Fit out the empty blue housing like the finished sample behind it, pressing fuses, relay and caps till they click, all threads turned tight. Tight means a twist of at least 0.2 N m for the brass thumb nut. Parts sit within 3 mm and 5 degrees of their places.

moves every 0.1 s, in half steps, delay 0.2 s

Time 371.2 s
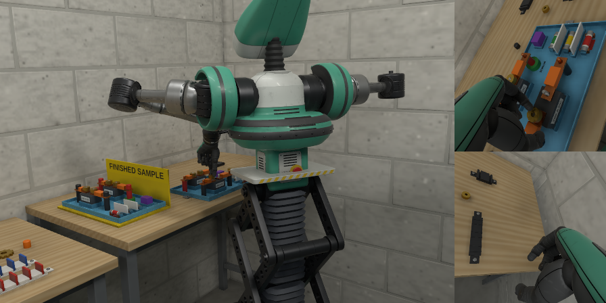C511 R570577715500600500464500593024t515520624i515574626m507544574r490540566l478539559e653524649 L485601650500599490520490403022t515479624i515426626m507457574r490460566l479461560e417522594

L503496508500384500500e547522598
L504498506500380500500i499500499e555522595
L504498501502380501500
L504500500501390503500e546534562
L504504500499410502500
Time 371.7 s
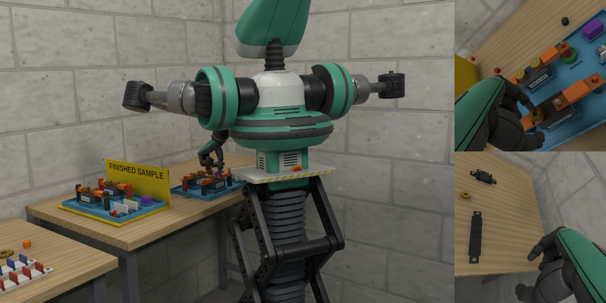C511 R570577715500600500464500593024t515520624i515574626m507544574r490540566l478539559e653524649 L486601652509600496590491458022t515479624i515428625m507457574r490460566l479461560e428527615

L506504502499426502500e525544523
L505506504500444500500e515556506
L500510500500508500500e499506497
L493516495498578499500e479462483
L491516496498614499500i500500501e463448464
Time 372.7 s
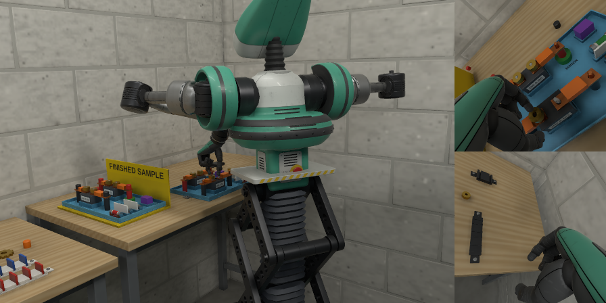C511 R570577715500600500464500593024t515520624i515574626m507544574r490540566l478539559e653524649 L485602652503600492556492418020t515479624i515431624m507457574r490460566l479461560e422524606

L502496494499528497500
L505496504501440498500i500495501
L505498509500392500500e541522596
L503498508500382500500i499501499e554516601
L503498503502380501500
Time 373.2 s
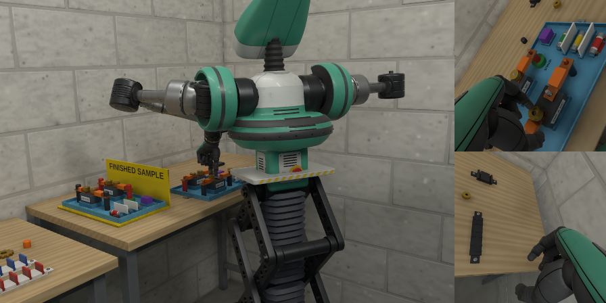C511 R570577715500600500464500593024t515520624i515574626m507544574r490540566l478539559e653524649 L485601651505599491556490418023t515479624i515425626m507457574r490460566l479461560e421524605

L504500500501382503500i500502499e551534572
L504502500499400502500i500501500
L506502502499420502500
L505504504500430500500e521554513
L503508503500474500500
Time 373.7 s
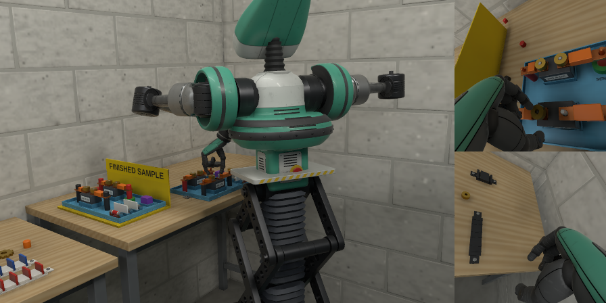C511 R570577715500600500464500593024t515520624i515574626m507544574r490540566l478539559e653524649 L486601652509600500600491498022t515479624i515427626m507457574r490460566l479461560e432532621

L497512497500546500500e486484488
L491514494500600500500e469448475
L493512497499620497500e459444456
L496512499499624497500e449466432
L500510500499624497500i501499501e447474416
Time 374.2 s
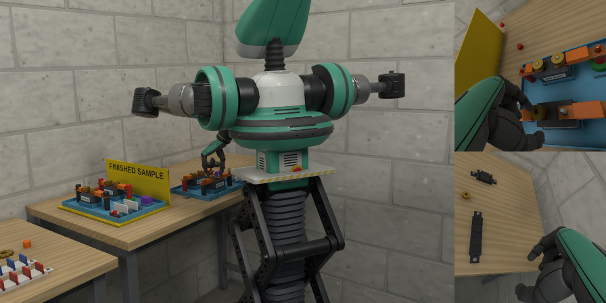C511 R570577715500600500464500593024t515520624i515574626m507544574r490540566l478539559e653524649 L485602652507600495586492449021t515479624i514428625m507457574r490460566l479461560e428528616

L500508494496624499500e447476401
L500500489496624499500e453470391
L502496490i501497501
L505494498501480498500
L507494505501410498500i501500500e530520576
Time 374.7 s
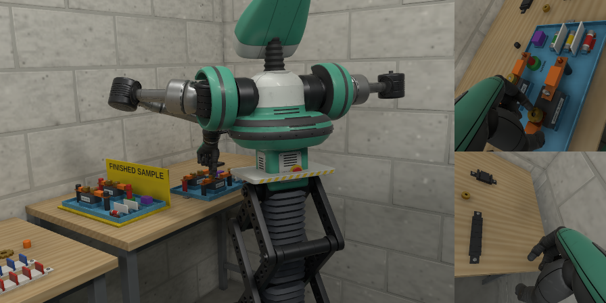C511 R570577715500600500464500593024t515520624i515574626m507544574r490540566l478539559e653524649 L484602651499599490518490402022t515479624i515427626m507457574r490460566l479461560e417521595

L503496508501384498500i501501500e548522596
L502498505502380501500i500501499e555520595
L504498501501378503500
L504498501499390502500i499501500e547536560
L506502502499410502500
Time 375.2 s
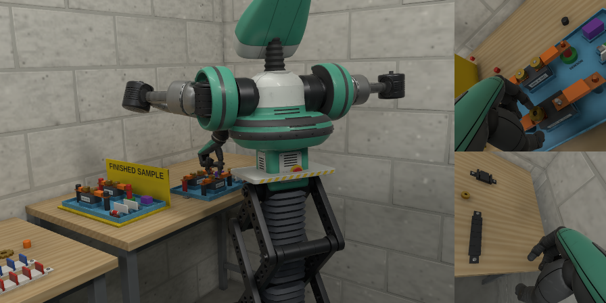C511 R570577715500600500464500593024t515520624i515574626m507544574r490540566l478539559e653524649 L486601652508600496590491458022t515479624i516427625m507457574r490460566l479461560e428528616

L506504502501426503500
L506508502500444500500e514562503
L498510499498508499500e493544484
L491516494498578499500e471498469
L491516494501614498500e459462458
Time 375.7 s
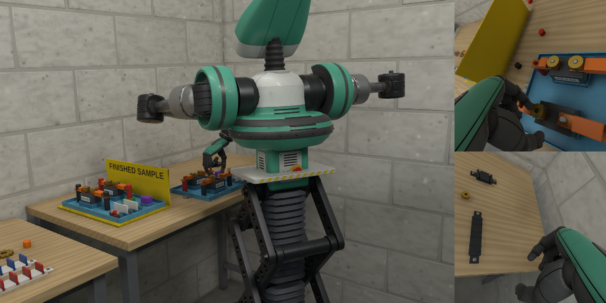C511 R570577715500600500464500593024t515520624i515574626m507544574r490540566l478539559e653524649 L487601653508600501599492508021t515479624i515428625m507457574r490460566l479461560e433538620

L494514498499622497500e450456441
L498514499497624497500i501497501e448458425
L501512496496626499500e446462409
L502504490496626499500i501495501e450466394
L500498489496616499500e457472392
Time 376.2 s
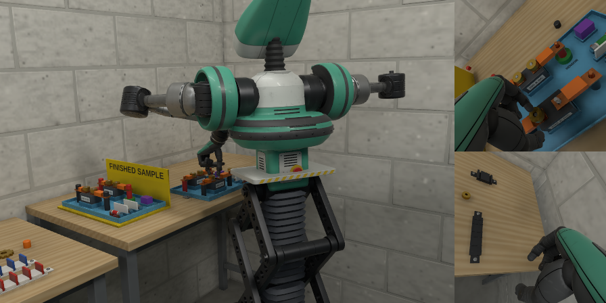C511 R570577715500600500464500593024t515520624i515574626m507544574r490540566l478539559e653524649 L485602652502600492547492412020t515479624i515431624m507457574r490460566l479461560e421527604

L501496492499576497500i500495501e477482428
Li500496501e489492468
Li500499500
Li500502500
hold
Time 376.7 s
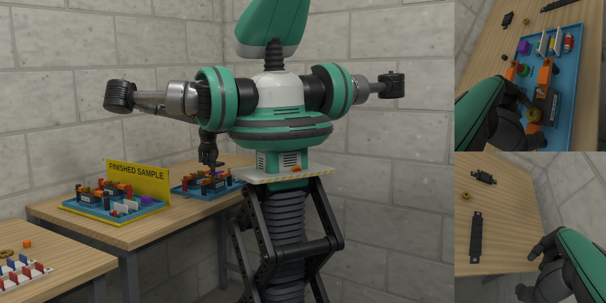C511 R570577715500600500464500593024t515520624i515574626m507544574r490540566l478539559e653524649 L485602650499599490505490401023t515479624i515425626m507457574r490460566l479461560e416523590

hold
L499498502500452500500
L501498507500404500500e525518583
L503498510503382499500
L503498508502380501500e549532599
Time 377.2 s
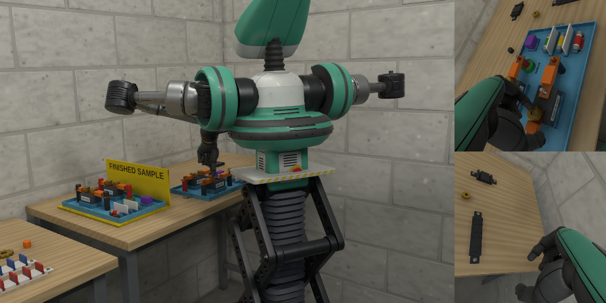C511 R570577715500600500464500593024t515520624i515574626m507544574r490540566l478539559e653524649 L485601650503599490536490407022t515479624i515427626m507457574r490460566l479461560e418525598

L503500503500378500500
L506500500499380502500e554542575
L506502500499392502500e548532558
L507504503499404502500
L506506502500442500500
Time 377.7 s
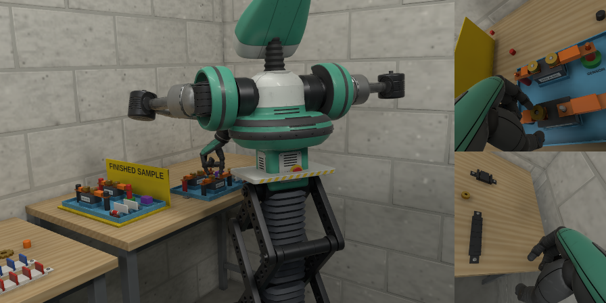C511 R570577715500600500464500593024t515520624i515574626m507544574r490540566l478539559e653524649 L486601652509600499599491486022t515479624i515427626m507457574r490460566l479461560e430534618

L499512497500520500500e497480501
L493514495500588500500i500501500e475448481
L493512497498618499500e461448458
L496512499498624499500e452464438
L498512499498624499500e445474418
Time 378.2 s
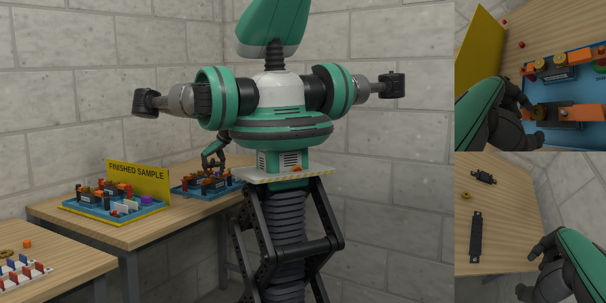C511 R570577715500600500463500593024t515520624i515574626m507544574r490540566l478539559e653524649 L485602652508600497592492462021t515479624i514429625m507457574r490460566l479461560e428529616

L502508494498624499500e444474402
L502502490496624499500e450468392
L502496490496588499500i501498501
L504494495499500497500
L505494504501422498500e525516566
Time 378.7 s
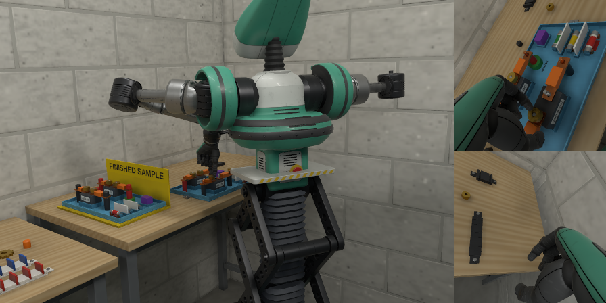C511 R570577715500600500464500593024t515520624i515574626m507544574r490540566l478539559e653524649 L484602651500599490519490402022t515479624i515427626m507457574r490460566l479461560e417521595

L503496508501386498500
L504498506500380500500i500501500e555520599
L504498501500380500500
L504498500501388503500e549532567
L506502500499408502500
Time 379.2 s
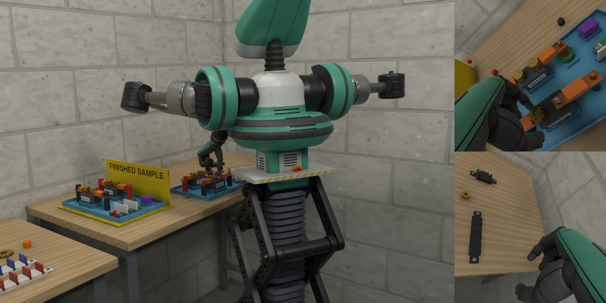C511 R570577715500600500464500593024t515520624i515574626m507544574r490540566l478539559e653524649 L485601652509600496588490454022t515479624i516427626m507457574r490460566l479461560e427527614

L507504503499426502500e528540528
L505506504500436500500e518558509
L502508501500488500500e504516501
L495512496500560500500i499501499e484468487
L491514496500606500500e464450466
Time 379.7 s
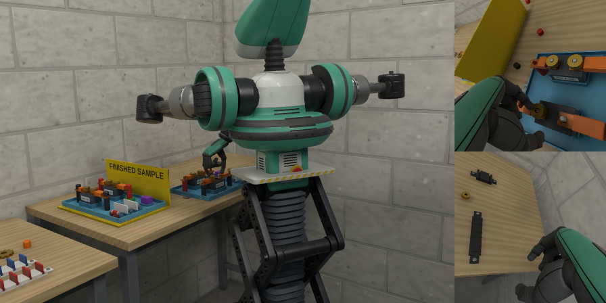C511 R570577715500600500464500593024t515520624i515574626m507544574r490540566l478539559e653524649 L487602652509600501600491504022t515479624i515427626m507457574r490460566l479461560e433537621

L493512497498622499500e454456447
L496510499498624499500e448468430
L501510498498624499500i501499501e444472413
L502504494498624499500e448468399
L503498488496622499500i501498502
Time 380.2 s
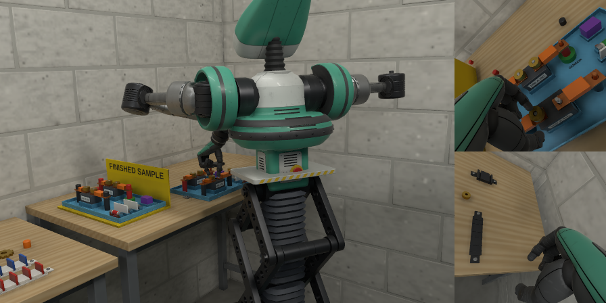C511 R570577715500600500464500593024t515520624i515574626m507544574r490540566l478539559e653524649 L484603652503600492553492415021t515479624i514429624m507457574r490460566l479461560e422526607

L503494493499556497500
L504492500501462498500e510504530
L504494506501402498500e538514588
L503496508500382500500e548518601
L505500504500380500500i500501499e554526592
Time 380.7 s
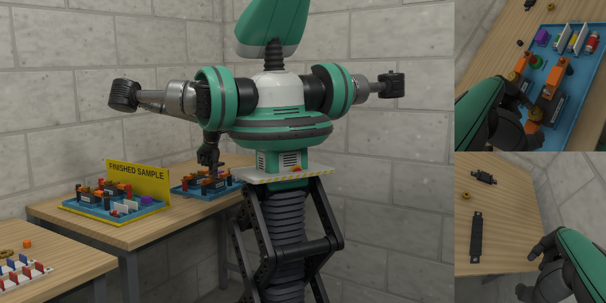C511 R570577715500600500464500593024t515520624i515574626m507544574r490540566l478539559e653524649 L485601651506600492559490420022t515479624i515427626m507457574r490460566l479461560e420523603

L504498500500380500500
L504500500500396500500e545534555
L504504500499416502500
L506504502499430502500e523540522
L505506504500452500500e513552505
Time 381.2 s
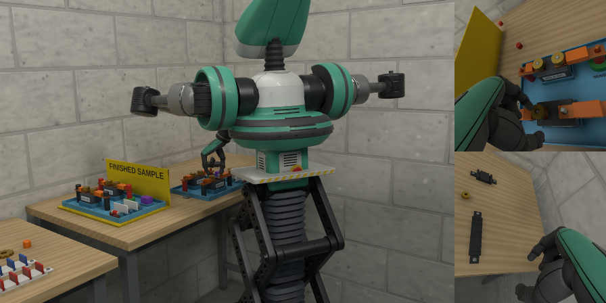C511 R570577715500600500464500593024t515520624i515574626m507544574r490540566l478539559e653524649 L486602652509600501600491499021t515479624i515428625m507457574r490460566l479461560e432531620

L497510501500518500500e496504494
L493516497500582500500i499500500e476460480
L493514497501616498500e464446462
L495514496499624497500i500498501e450462437
L497514497496624499500
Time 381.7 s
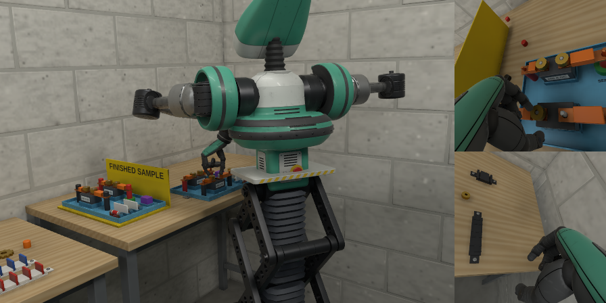C511 R570577715500600500464500593024t515520624i515574626m507544574r490540566l478539559e653524649 L485602652507600497590492456021t515479624i514429624m507457574r490460566l479461560e429530617

L500512496496624499500i501497502
L502506490496624499500e450472394
L503500488498602499500i501495502e462474407
L502496494499518497500i500495502e493490480
L505496504499434497500
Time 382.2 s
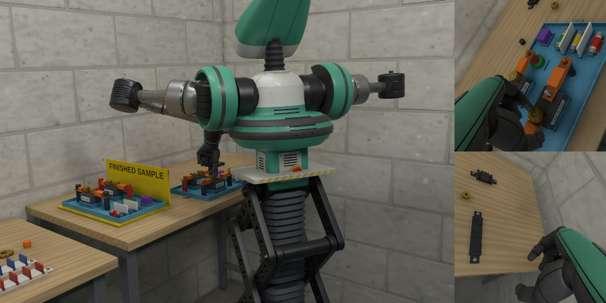C511 R570577715500600500464500593024t515520624i515574626m507544574r490540566l478539559e653524649 L484602650500600491517491402021t515479624i515428626m507457574r490460566l479461560e417522595

L505496509500390500500e540526595
L504498506500382500500i500501499e551522598
L503498503500380500500i500502499e554524586
L504500500500384500500i500502499
L506502500499404502500e539536548
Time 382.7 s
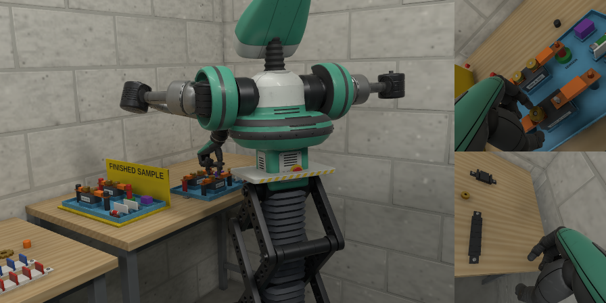C511 R570577715500600500464500593024t515520624i515574626m507544574r490540566l478539559e653524649 L486601652509600496591490460022t515479624i515427626m507457574r490460566l479461560e426527614

L506504502499424502500
L505504504500432500500e522548515
L502508501500474500500
L495514496500548500500e487484489
L491512496500602500500e470450473
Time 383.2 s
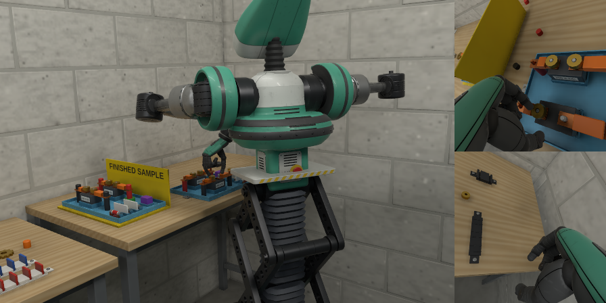C511 R570577715500600500464500593024t515520624i515574626m507544574r490540566l478539559e653524649 L487602652509600501599491507021t515479624i515428625m507457574r490460566l479461560e433537620

L493512497500620500500e458446455
L496510499499622497500e449466432
L501510498499624497500e446474414
L502506494498626499500e446476399
L502500490498626499500i501498501e455470392
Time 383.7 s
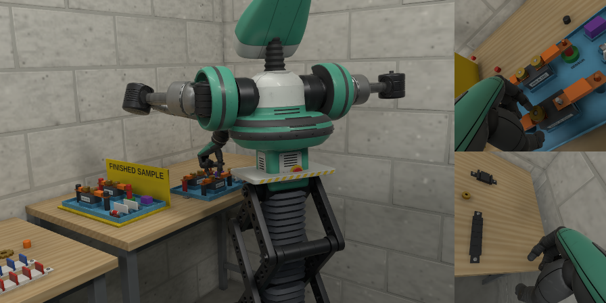C511 R570577715500600500464500593024t515520624i515574626m507544574r490540566l478539559e653524649 L485603651504600493556492418021t515479624i514429625m507457574r490460566l479461560e422526607

L503496493499572497500
L505492498501478498500
L505492504501410498500i501501500e532516577
L503496508501384498500e546524596
L502498505500380500500i500501500e553522594
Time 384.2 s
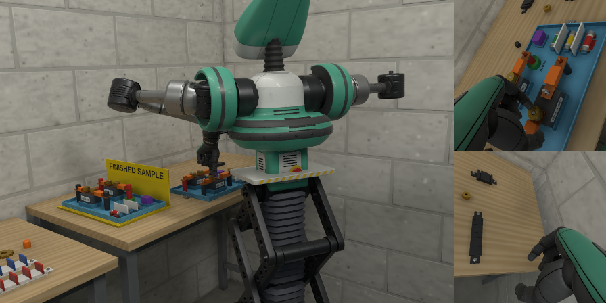C511 R570577715500600500464500593024t515520624i515574626m507544574r490540566l478539559e653524649 L485601651505600492555491417022t515479624i516427626m507457574r490460566l479461560e420524602

L504500501500380500500
L504500500499392502500e548532562
L506502500499412502500
L506504502500428500500e525538523
L505506504500442500500e516564504
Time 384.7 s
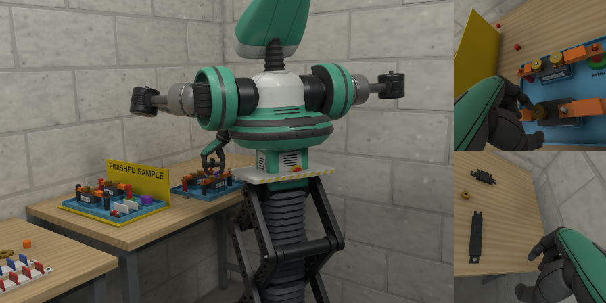C511 R570577715500600500464500593024t515520624i515574626m507544574r490540566l478539559e653524649 L486602652509600500600491497022t515479624i515427626m507457574r490460566l479461560e431531620

L497510501500502500500
L493512497500572500500
L491512496500612500500
L494512498500622500500i500499500
L498512499498624499500e448458430
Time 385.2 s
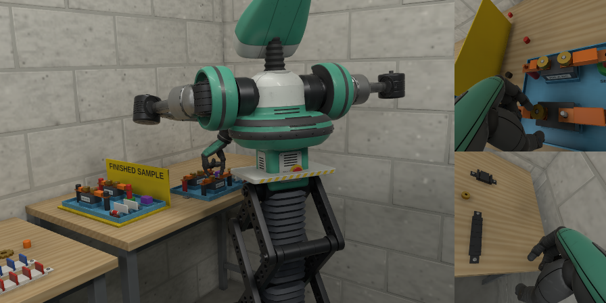C511 R570577715500600500464500593024t515520624i515574626m507544574r490540566l478539559e653524649 L485603652508600498595492471021t515479624i515429625m507457574r490460566l479461560e429535616

L501510498499626497500i501498501e449454413
L503502493499626497500e451458396
L503494488496620499500
L502494490498580499500i501498501
L501496496501534498500
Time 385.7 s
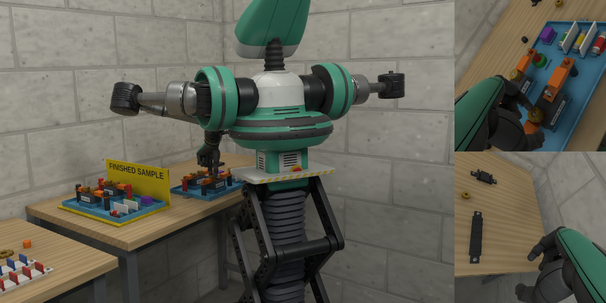C511 R570577715500600500464500593024t515520624i515574626m507544574r490540566l478539559e653524649 L484602651500599490519490402022t515479624i515426626m507457574r490460566l479461560e416524594

Li500501500
Li500502499
hold
hold
L501498503500454500500
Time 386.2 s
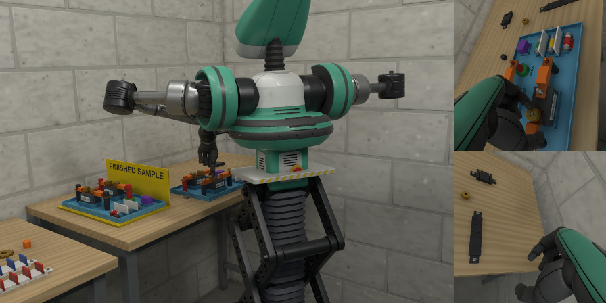C511 R570577715500600500464500593024t515520624i515574626m507544574r490540566l478539559e653524649 L485602650499599490504490401022t515479624i515427625m507457574r490460566l479461560e415524589

L504496506501404498500e530514587
L506496507503382499500
L503498508502380501500
L503500503500378500500e555542589
L504500500500380500500
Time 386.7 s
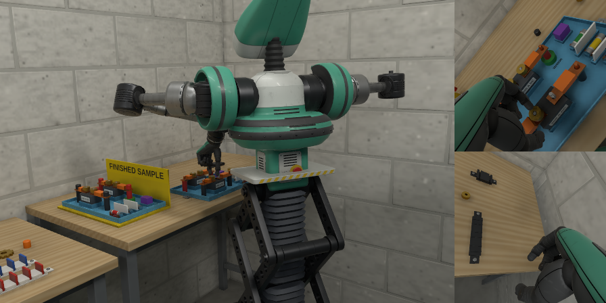C511 R570577715500600500464500593024t515520624i515574626m507544574r490540566l478539559e653524649 L485601652508600495578491439022t515479624i515427625m507457574r490460566l479461560e422529607

L506502500499388502500e548536558
L507506503498398499500
L506508502500450500500e522512522
L499514497499534502500e492474499
L493514495499596502500e474450479
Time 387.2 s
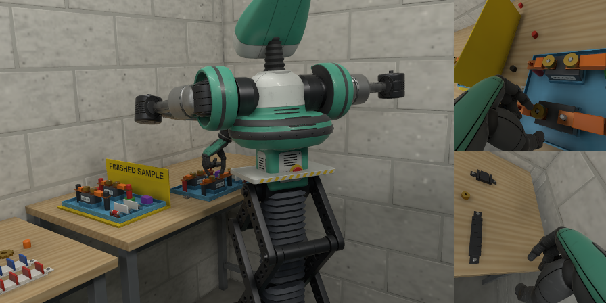C511 R570577715500600500464500593024t515520624i515574626m507544574r490540566l478539559e653524649 L487602653509600503599490510022t515479624i515427625m507457574r490460566l479461560e433537620

L493514495498620499500i500500501e459448456
L497512497496624499500e448466432
L499512497496624499500e444476413
L500510494498624499500i501498502e447470401
L501504487498626499500e455468392
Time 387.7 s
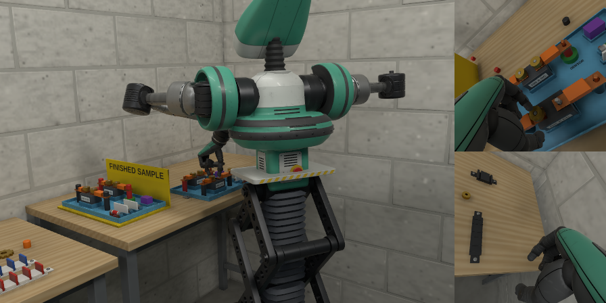C511 R570577715500600500464500593024t515520624i515574626m507544574r490540566l478539559e653524649 L485603652504600493556492418020t515479624i515431624m507457574r490460566l479461560e423526607

L502498490498574499500i501495502e474480431
L503496497499480497500
L504496506499410497500
L505496509499384497500e547526598
L505498504500380500500i499501499e554522597
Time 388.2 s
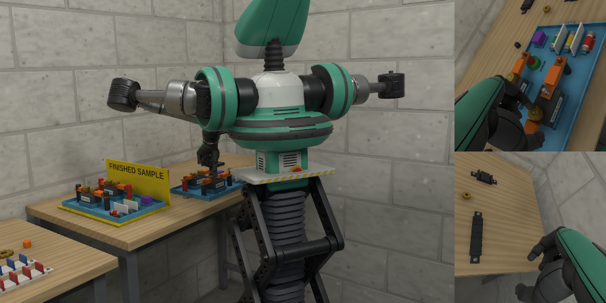C511 R570577715500600500464500593024t515520624i515574626m507544574r490540566l478539559e653524649 L485602651504600492546491412022t515479624i516426626m507457574r490460566l479461560e419524601

L504498501500380500500e555528582
L504500500500392500500
L506502500499412502500i500501500
L507504503499428502500
L506506502500442500500e517552507
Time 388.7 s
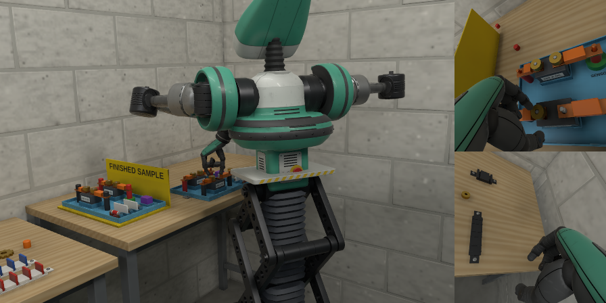C511 R570577715500600500464500593024t515520624i515574626m507544574r490540566l478539559e653524649 L486602652509600501600491496022t515479624i515428626m507457574r490460566l479461560e431532619

L500510500500502500500e499508497
L493514495500572500500e479464483
L491516494500612500500e462448465
L494514498498624499500i501498500e453458445
L498514499496626499500e446470425
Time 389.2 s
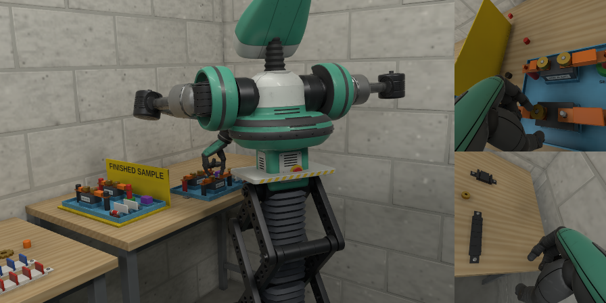C511 R570577715500600500464500593024t515520624i515574626m507544574r490540566l478539559e653524649 L486602652508600499595492471021t515479624i514430625m507457574r490460566l479461560e429530617

L500512496496624499500i501497501e445476407
L502506490498624499500e446474392
L502500490498614499500i500495502e460472400
L502496494499538497500e487488463
L504494501499446497500i501496501
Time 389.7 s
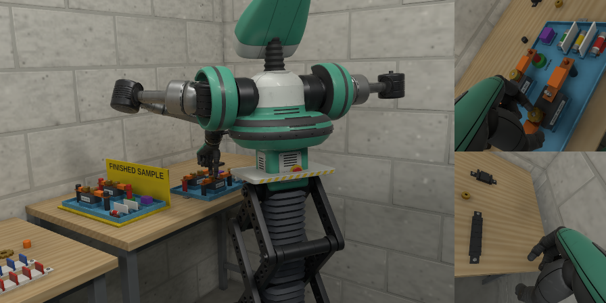C511 R570577715500600500464500593024t515520624i515574626m507544574r490540566l478539559e653524649 L484603651500600491520491402021t515479624i515429625m507457574r490460566l479461560e417522595

L504494506501394498500e539522591
L503496508501382498500i500501500e551522598
L505498504500380500500e554524591
L504500500500382500500
L504502500500400500500e544536552
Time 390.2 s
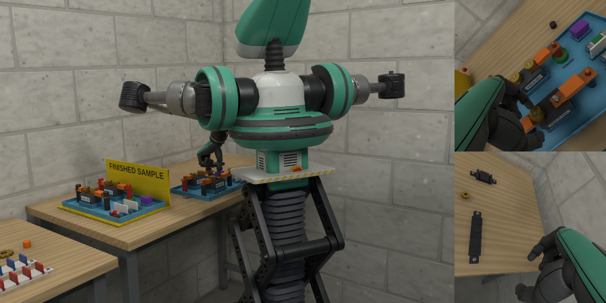C511 R570577715500600500464500593024t515520624i515574626m507544574r490540566l478539559e653524649 L486602652509600497589491456022t515479624i515427626m507457574r490460566l479461560e426527613

L506504502500420500500
L507504505500432500500e523546518
L504506501e512544503
L497512497500532500500i500501499e494490493
L491512496500592500500i500502499e473454476
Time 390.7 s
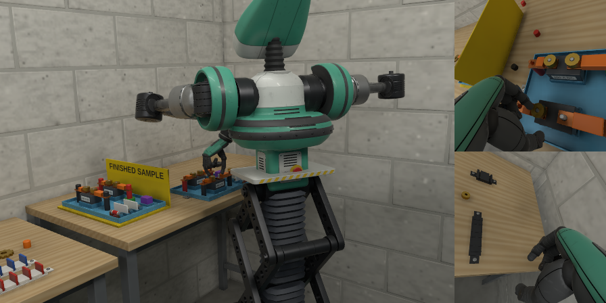C511 R570577715500600500464500593024t515520624i515574626m507544574r490540566l478539559e653524649 L487602652509600503599490512022t515479624i515426626m507457574r490460566l479461560e433537620

L493512497500618500500e461450458
L496510499498622499500e452464438
L498508499498624499500
L501506496498624499500i501501501
L502500490498624499500e450468392
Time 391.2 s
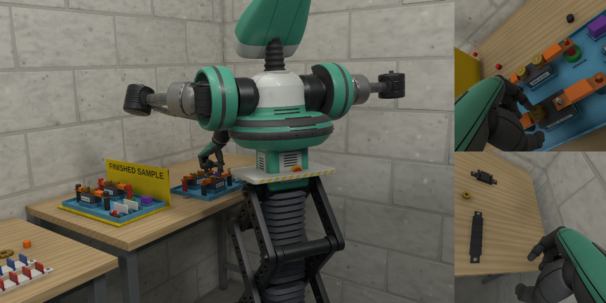C511 R570577715500600500464500593024t515520624i515574626m507544574r490540566l478539559e653524649 L485603651505600494568492427021t515479624i514428624m507457574r490460566l479461560e423526608

L504496491499588497500e471474422
L505492498501500498500i501501501e497496497
L506492502501422498500i501503501e525516566
L504496506501386498500i501502500e545520598
L503498508500380500500i500500499e553520599
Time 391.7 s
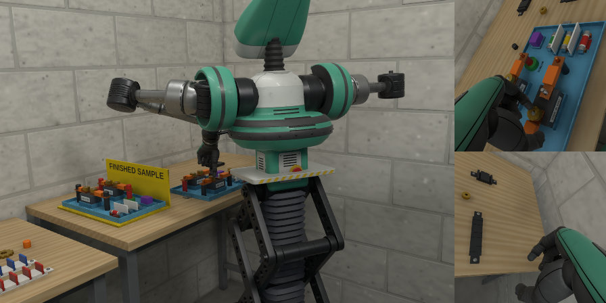C511 R570577715500600500464500593024t515520624i515574626m507544574r490540566l478539559e653524649 L485602651505600492551491415021t515479624i515428626m507457574r490460566l479461560e419523600

L503498503500378500500
L504500500500386500500e547540562
L504502500500408500500
L506502502499426502500
L505504504500436500500e520558510
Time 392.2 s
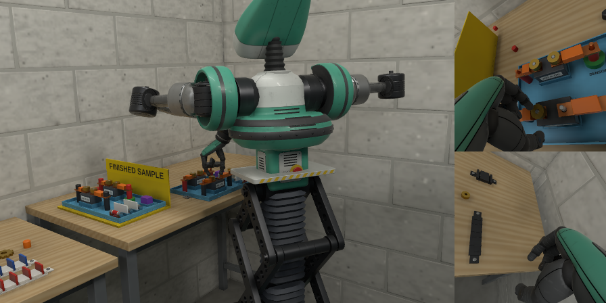C511 R570577715500600500464500593024t515520624i515574626m507544574r490540566l478539559e653524649 L486602652510600501599490494022t515479624i515428625m507457574r490460566l479461560e431532619

L501508503500488500500e504524500
L493514495500560500500e484472487
L491514496500608500500e467448470
L494512498500622500500i500498501e457454451
L497512501498624499500i501497502e448468430
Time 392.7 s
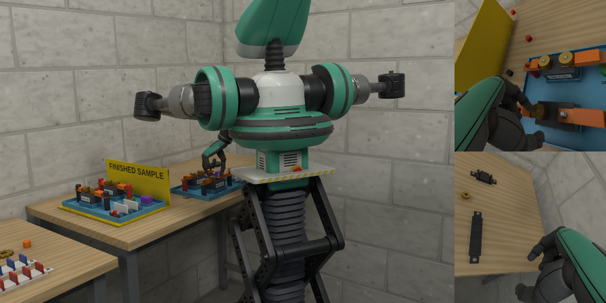C511 R570577715500600500463500593024t515520624i515574626m507544574r490540566l478539559e653524649 L486603651508600499596492474020t515479624i514430624m507457574r490460566l479461560e430532617

L500510500498624499500e448472415
L503506497498626499500i501496502e448470399
L507500494499624497500i501495502
L511496500499558497500i501494502
L511494504499462497500e513500537
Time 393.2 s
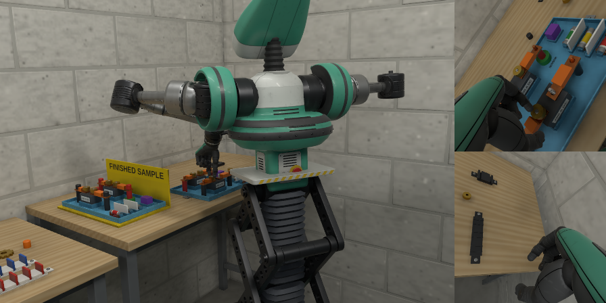C511 R569577715500600500463500593024t515520624i515574626m507544574r490540566l478539559e653524649 L483603650500600491523491403021t515479624i514429625m507457574r490460566l479461560e417523595

L508496507499402497500e537514590
L503496508501384498500i500501499e549516599
L501498503500380500500i500503499
L502498501500380500500e550536574
L504500500500396500500
